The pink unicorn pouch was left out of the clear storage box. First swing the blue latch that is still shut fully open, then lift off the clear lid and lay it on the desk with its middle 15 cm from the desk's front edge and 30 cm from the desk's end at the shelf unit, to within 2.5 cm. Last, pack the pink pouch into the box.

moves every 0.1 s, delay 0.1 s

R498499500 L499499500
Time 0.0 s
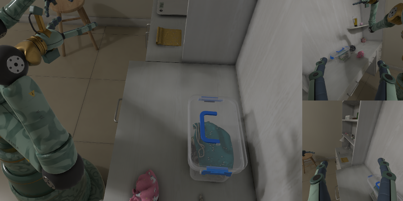C553 R458586361547514587588482455083t500451596i500549597e449637302 L416635451558508419420523445083t500550596i500451597e342661458

R499501500 L499501500
R499505499e500506501 L499505499e502506500
R499510499e501511501 L499511499e502513500
R499515500e502516501 L499516500e502518500
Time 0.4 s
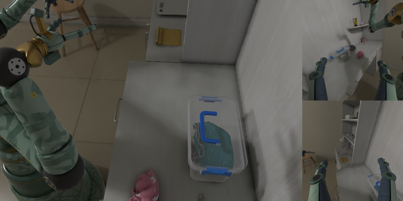C553 R458588361547514587588483455083t500451596i500549597e449638302 L416637450558508419420523445083t500550596i500451597e342662458

R499520500e501521502 L498520500e502521500
R499524500e501526503 L498524500e501523499
R498525500e501526504 L499524499e501523499
R498522500e502523502 L499521499e502522500
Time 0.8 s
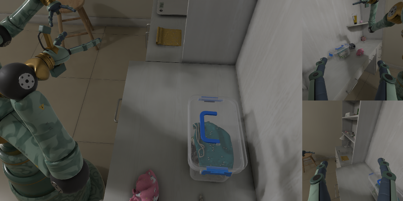C553 R458598361547514587588483455083t500451596i500549597e450648303 L416647451558508419420523445083t500550596i500451597e343671457

R499519499e502520501 L499520500e502522501
R499519499e502519501 L499520500e502522501
R499520500e502520501 L499520500e501522501
R499520500e502521501 L499520500e501522501
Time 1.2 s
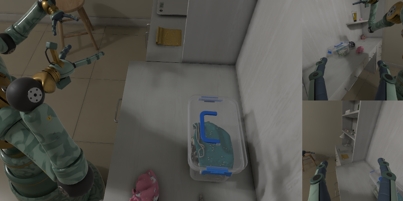C553 R458607361547514587588483455083t500450596i500549597e451658304 L416657451558508419420523445083t500550596i500451597e343681457

R498521499e502521501 L499520500e501522501
R498521499e502521501 L498521499e501522501
R499521500e502521501 L498521499e501522501
R499520500e502520501 L499520500e501522501
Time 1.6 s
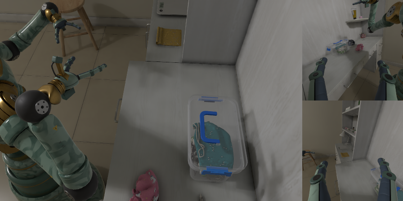C553 R458617361547515587588483455083t500450596i500549597e451667305 L416666451558508419420523445083t500550596i500451597e343691458

R499519499500500500500e502519501 L499519500e502521502
R498520499e502520502 L499520499e501522501
R498519500e502519501 L499519499e501521501
R499518500e502519501 L499518500e501521502
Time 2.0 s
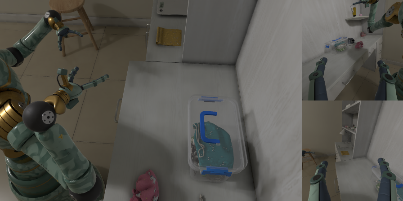C553 R458626361547515587588483455083t500450596i500549597e452676305 L416675451558508419420523445083t500550596i500451597e343701458

R499519499e502520502 L499519500e501521502
R498519499e502520502 L499519500e501521501
R498517499e502518501 L498517499e501520502
R498513499e502513499 L498513499e502519504
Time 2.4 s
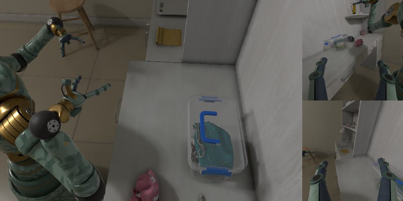C553 R458634361547515587588483455083t500450596i500549597e453685306 L416684451558508419420523445083t500550596i500451597e343710459

R498508499e502508498 L499508499e502513504
Le502505502
hold
L498500500
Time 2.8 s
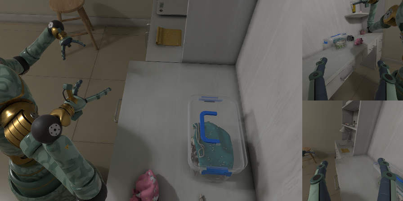C553 R458637361547515587588483455083t500450596i500549597e454688305 L416687450558508419420523445083t500550596i500451597e343716460

hold
L499500500
R499501499500500499500t500504500i500494500
R503504495499500498500t500512500i500488500
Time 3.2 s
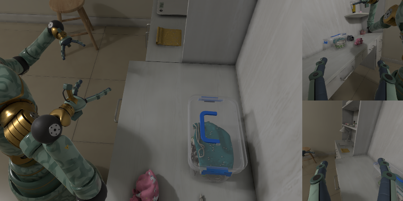C553 R458637361547515587588483455083t500451596i500549597e454688305 L416687451558508419420523445083t500550596i500451597e343716460

R510507491497501497500t500512500i500489500
R518514484494502494500t500510499i500490499
R525520477491502491500t500507500i500489500
R530523473489502489500t500505500i500489500
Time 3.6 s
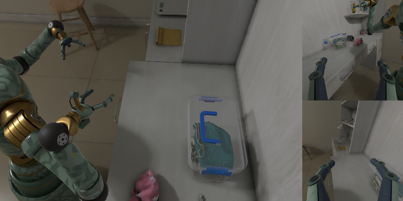C553 R464642356550517585585473455059t500465596i500535597e454694308 L416687451558508419420523445083t500550596i500451597e343716460

R532525472489503489500t500505500i500495500e486526503
R533525472489503488500t500505500i500496500e482523498
R533525471489502488500t500502500e481519495
R533525471489502488500t500506500i500483497e484515497
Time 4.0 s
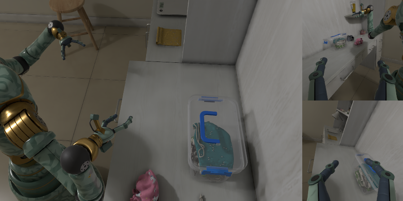C553 R479653343556521580577452458045t500471597i500527597e448705310 L416687451558508419420523445083t500550596i500451597e343716460

R532525471488503488500t500501500i500499500
R532525471488503488500t500502500i500498500
R533525472489503488500t500501500i500507501
R533525472489503488500i500504500
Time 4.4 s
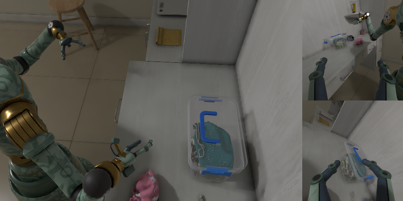C553 R494665330563524574566433465037t500473597i500521597e443711310 L416687451558508419420523445083t500550596i500451597e343716460

R532525472488502489500
R532525473488502489500
R532523476489503489500
R531520482490503489500
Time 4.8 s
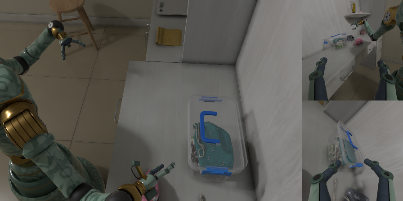C553 R509677318570525567552418476040t500474597i500525597e442712310 L416687451558508419420523445083t500550596i500451597e343716460

R530517488491502490500
R529515493492502492500
R528513497493502493500
R527512499493502493500
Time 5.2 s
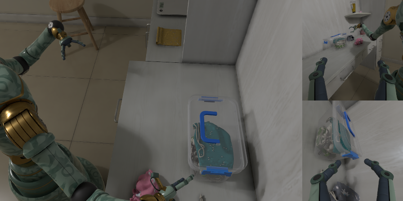C553 R523684314575523562540409485040t500474597i500525597e444710310 L416687451558508419420523445083t500550596i500451597e343716460

R527511499493501492500
R526511499494501493500
R524510499494502494500
R517508500495502495500
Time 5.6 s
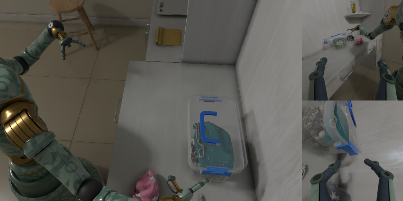C553 R535690313579521558530405494040t500474597i500525597e448707312 L416687451558508419420523445083t500550596i500451597e343716460

R510504500497501497500
R504501499
hold
hold
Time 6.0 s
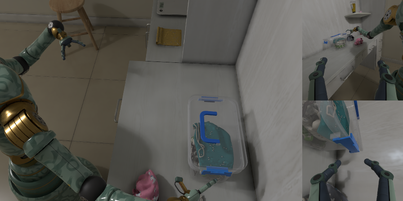C553 R540692313580520556526403497040t500474597i500525597e451705313 L416687450558508419420523445083t500550596i500451597e343716460

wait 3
R498498501
R498497501
hold
hold
R498499500
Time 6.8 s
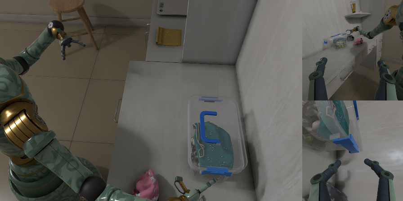C553 R540692313580520556526404497040t500474597i500525597e451705313 L416687451558508419420523445083t500550596i500451597e343716460

R498499501
R500500504500499499500
R503502508500497499500
R505503512500496500500
R507504515500497500500
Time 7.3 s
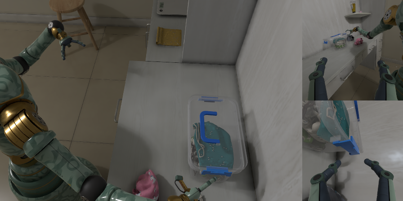C553 R540692315579519558525403498040t500474597i500525597e451705313 L416687451558508419420523445083t500550596i500451597e343716460

R507502514500498499500
R505500511
R503499507
R501499504
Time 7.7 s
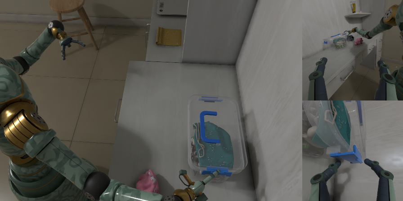C553 R544694321577519560525403499040t500474597i500525597e454704316 L416687451558508419420523445083t500550596i500451597e343716460

R500499502
hold
hold
Rt500505500i500495500
hold
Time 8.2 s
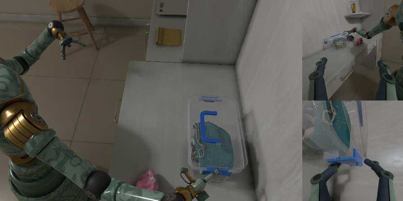C553 R545694322577519560525403499040t500474597i500525597e454703317 L416687451558508419420523445083t500550596i500451597e343716460

Rt500505500i500495500
Rt500506500i500499500
Rt500506500i500500499
Rt500506500i500500499
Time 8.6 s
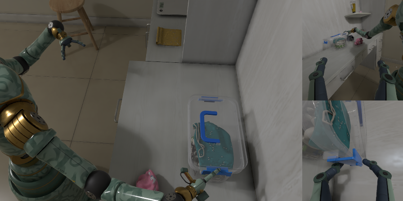C553 R545694322577519560525403499031t500481597i500522597e454703317 L416687451558508419420523445083t500550596i500451597e343716460

Rt500506500i500499500
Rt500504498i500494499
Rt500515493i500477493
Rt500526483i500462478
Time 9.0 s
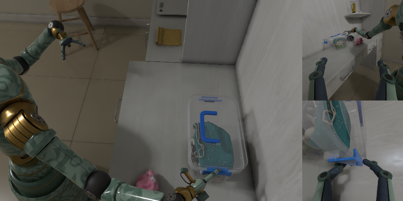C553 R545694322577519560525403499025t500485597i500521596e454703317 L416687450558508419420523445083t500550596i500451597e343716460

Rt500532475i500457464
Ri500458465
R498498500t500531475
Ri500460467
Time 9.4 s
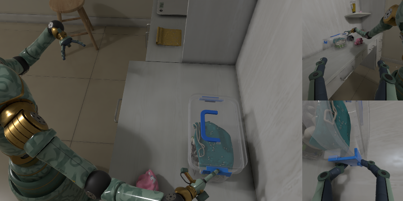C553 R545694322577519560525403499018t500488595i500517595e454703317 L416687451558508419420523445083t500550596i500451597e343716460

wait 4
R498500500
R498502500503500501500
R499504497521500500500
R499505495541500498500
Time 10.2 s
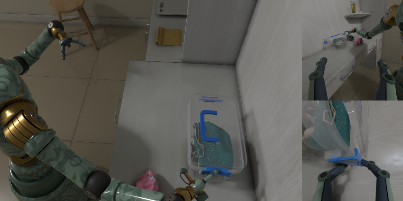C553 R544694322578515561525403493018t500489595i500517595e454704317 L416687451558508419420523445083t500550596i500451597e343716460

R499505495549500498500t500528477i500459466
R499503496547499498500t500526480i500458464
R499502499530499499500
Rt500528478i500457462
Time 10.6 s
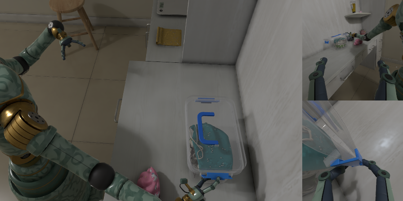C553 R544696320577471557522427435018t500490595i500519596e456707325 L416687451558508419420523445083t500550596i500451597e343716460

R498499500
R498499500501500500500
hold
hold
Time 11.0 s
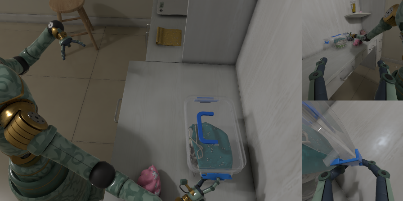C553 R544696320577469556521430432018t500490595i500519596e456708326 L416687451558508419420523445083t500550596i500451597e343716460

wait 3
Rt500526481i500460470
R499498499t500512494i500479492
Rt500499500i500500501
R499497498t500497500i500503500
R499497497497500501500t500496500i500505500
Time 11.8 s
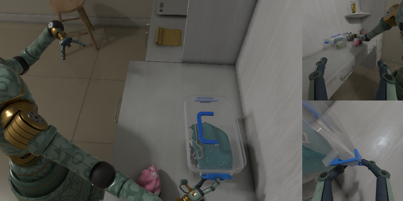C553 R544695319577469556521430432021t500488595i500519596e456707326 L416687451558508419420523445083t500550596i500451597e343716460

R498497497493500501500t500482501i500515500
R498496496488500500500t500478500i500513500
R498496496484500500500t500483500i500508500
R498496497481500501500
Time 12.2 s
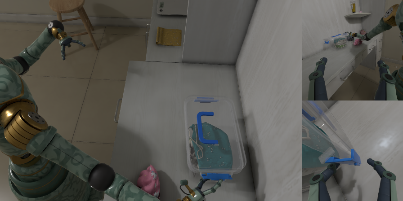C553 R544695318577477559522422442052t500469596i500532597e456706323 L416687450558508419420523445083t500550596i500451597e343716460

R499496499481500501500t500499500
R499496501481500501500t500502500
R498497502481500501500
R498497502482500501500
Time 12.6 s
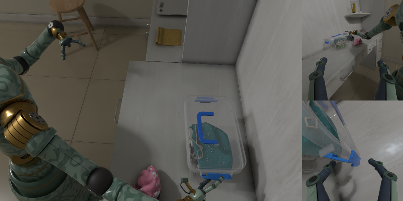C553 R544694318577497563523409467056t500466596i500532597e455704319 L416687451558508419420523445083t500550596i500451597e343716460

R497497502482500501500
R496498503481500501500
R495500504481500501500
R495500504482500501500
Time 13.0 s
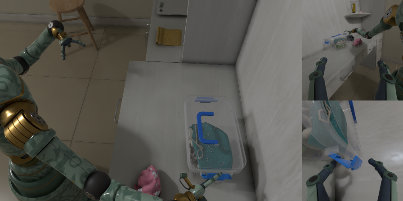C553 R543694319577516561525403494055t500467596i500532597e454703316 L416687451558508419420523445083t500550596i500451597e343716460

R495500503483500501500
R495500502486500500500
R496499502491500500500
R497499501496500500500
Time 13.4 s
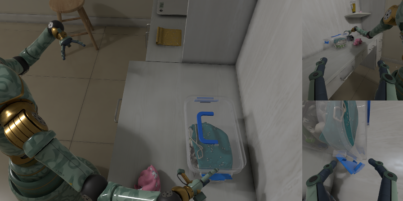C553 R542695320577530556526405516055t500467596i500532597e452703313 L416687451558508419420523445083t500550596i500451597e343716460

R498499500
hold
R499498500500500500500
R499499500
R498501500
R498503499499500500500
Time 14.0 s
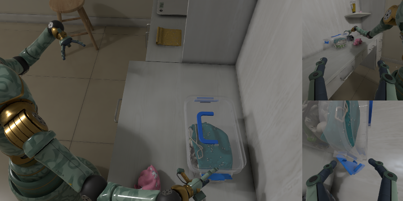C553 R542695320577532555526405518055t500467596i500532597e452703313 L416687451558508419420523445083t500550596i500451597e343716460

R498505497
R498506494
R498507492
R498509490
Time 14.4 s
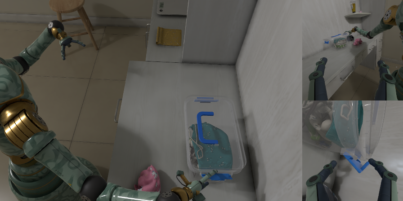C553 R542697319577532555526405519055t500467596i500533597e451704313 L416687451558508419420523445083t500550596i500451597e343716460

R498512492
R498514495
R499515499
R499514501
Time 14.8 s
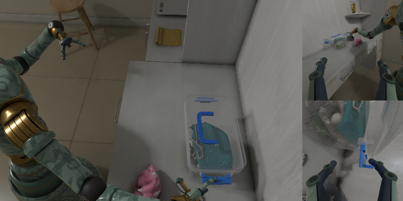C553 R541703315577532555526405519055t500467596i500533597e451705313 L416687451558508419420523445083t500550596i500451597e343716460

R499511503
R499508504
R499505504
R498502503
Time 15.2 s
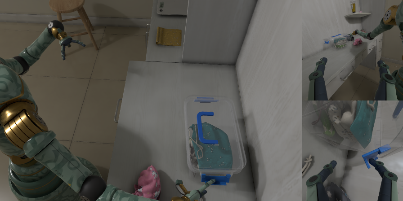C553 R541708316577532555526405519056t500467596i500533597e450707314 L416687451558508419420523445083t500550596i500451597e343716460

R498501502
hold
hold
Ri500496501
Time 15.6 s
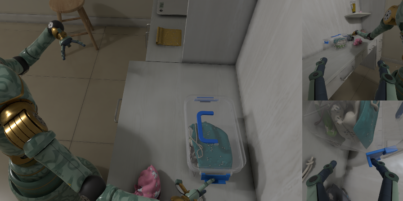C553 R541709317577532555526405519058t500467596i500535596e450708314 L416687450558508419420523445083t500550596i500451597e343716460

R499498500
R499496499i500495501
R499494498
R499490496
R498485494i500499500
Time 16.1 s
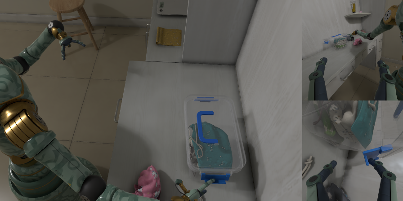C553 R541708317577533555526405519054t500467596i500532597e450707314 L416687451558508419420523445083t500550596i500451597e343716460

R496479492i500501499
R494476491
R494479492i500502500
R495484494
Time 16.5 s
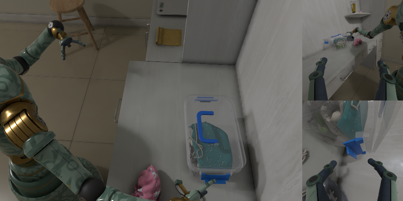C553 R540699313577532555526405519054t500467596i500532597e450704311 L416687450558508419420523445083t500550596i500451597e343716460

R496490497
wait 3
Rt500499501
Rt500495502i500505501
Rt500490501i500510501
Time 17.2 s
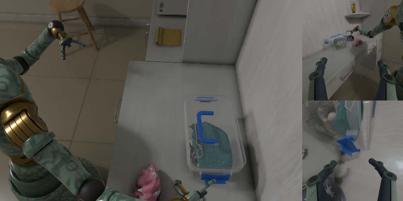C553 R539696312577532555526405519056t500466596i500533597e450703310 L416687451558508419420523445083t500550596i500451597e343716460

Rt500487500i500514500
Rt500489499i500511499
hold
hold
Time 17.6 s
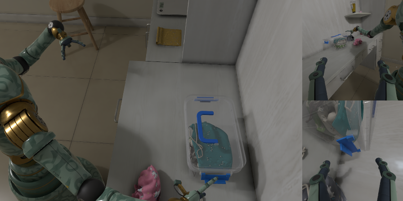C553 R539696312577532555526405519083t500452597i500547597e450703310 L416687450558508419420523445083t500550596i500451597e343716460

hold
hold
R498496500502502501500t500508499i500490497
R498493501504504502500t500512496i500488496
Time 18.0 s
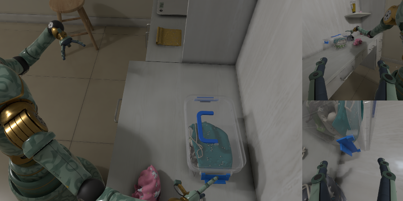C553 R539696312577532555527405519083t500451597i500548597e450703310 L416687450558508419420523445083t500550596i500451597e343716460

R497488502506508504500t500511495i500489494
R496484503508511506500t500509492i500488490
R496482504509512507500t500513490i500489491
R496481504510513508500t500511493i500490494
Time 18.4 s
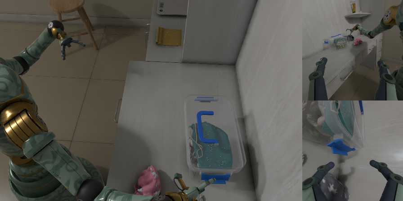C553 R538691313582533547535407505054t500466590i500531589e449704310 L416687451558508419420523445083t500550596i500451597e343716460

R496481503511514508500t500508496i500491497
R496481503511513508500t500508499i500495499
R496481504510513508500t500509498i500498498
R496481504510513508500t500504500i500497500
